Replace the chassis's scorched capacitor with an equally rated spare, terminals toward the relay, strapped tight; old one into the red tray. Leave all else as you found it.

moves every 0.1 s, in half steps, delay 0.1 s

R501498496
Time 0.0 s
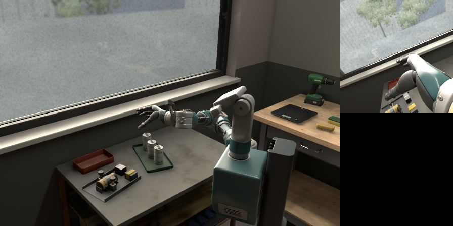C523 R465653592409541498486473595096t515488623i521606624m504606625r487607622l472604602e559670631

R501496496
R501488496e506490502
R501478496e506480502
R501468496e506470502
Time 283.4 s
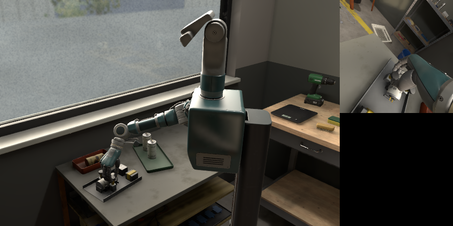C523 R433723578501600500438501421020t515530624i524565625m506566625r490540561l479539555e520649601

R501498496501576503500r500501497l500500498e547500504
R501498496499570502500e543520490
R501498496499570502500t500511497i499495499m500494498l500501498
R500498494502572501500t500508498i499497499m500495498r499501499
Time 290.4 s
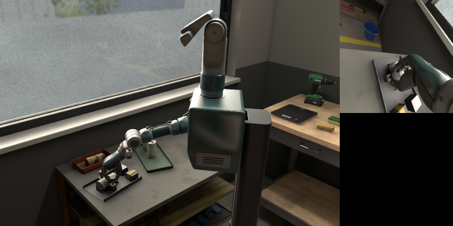C523 R433723578500600500400500501020t515529624i523564625m506564626r490540558l479540552e537658596

R499498496501610503500r500501499l500501499
R499498496501612503500
R499498496500612500500
R499496496500612500500r500501499
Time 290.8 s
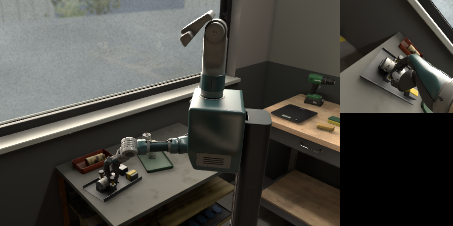C523 R433723578499600499430500571020t515529624i523564625m506564626r490542557l478541551e534676574

R499496496503612499500e405526407
R499498496501612498500e397506428
R500496494501588498500
R500496494501542498500
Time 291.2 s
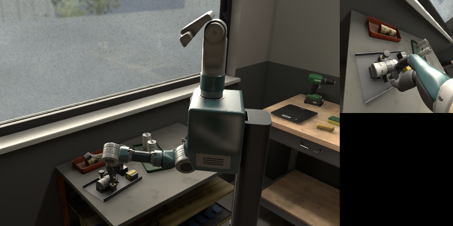C523 R433723578499600499506501600020t514529624i523564625m506564626r490542556l478542551e516683554

hold
Rt503511497i500496499m500493497
R502496494500500500500t502508498i500497499m500494498
hold
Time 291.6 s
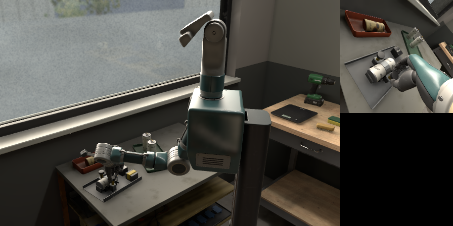C523 R433723578500600500524500597020t515529624i524564625m507565626r490542556l478542551e510682551

Ri499496499
R501498496t500504499i499498500m500497499
R501498496500498500500t500499500i500499500m500499500
R501496496500492500500i500501500m500501500
R503496497500482500500t500498500i500501500m500501500
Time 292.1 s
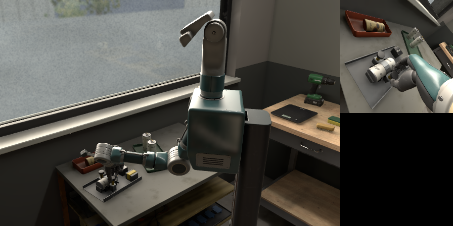C523 R433723578500600500523500597023t515528624i524566626m507566626r490542556l478542551e511682551

R503496499500472500500t500498500i500502499m500502499e523498526
R501494498500462500500t500497500i500502499m500502499
R501496498500442500500t500495500i500505500m500506499r500500503l500499503
R503496499500414500500i500504500m500504499r500499504
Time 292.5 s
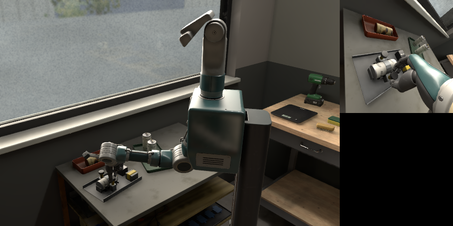C523 R432722578500600500498500600028t515526624i524568625m507569626r490542556l478542551e516682555

R504496499501396498500m500502500r500498507l501498506e582472593
R503498499500390500500
R501500498498388499500r500500504l500500503
R501498496498388499500r500500502l500500502
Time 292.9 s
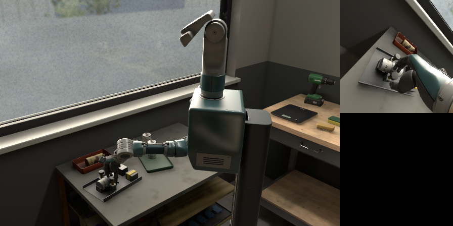C523 R433722578501600500429500571034t515522624i524572625m507572625r490540563l479539557e531677573

R501498496498394499500r500500502l500500502e525410606
R503498499498400499500
R501496503498408499500r500500501
R501496504497418501500
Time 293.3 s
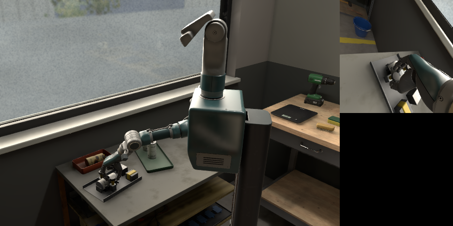C523 R433722577501600501400501500034t515522624i524572625m507572625r490541565l478539559e536660594

R501496504497426501500
R501496504498430499500
R501498503498428499500
R500498500498422499500
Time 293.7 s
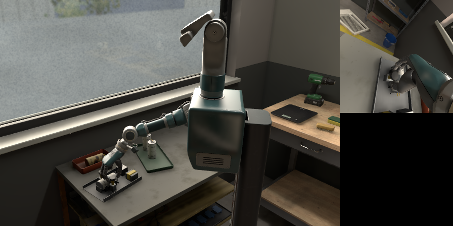C523 R433722578501600500415501447034t515522624i524572625m507572625r490541565l478539559e530648603

R499496497497416501500
R499496496500404500500
R501500496500394500500
R501500498498390499500
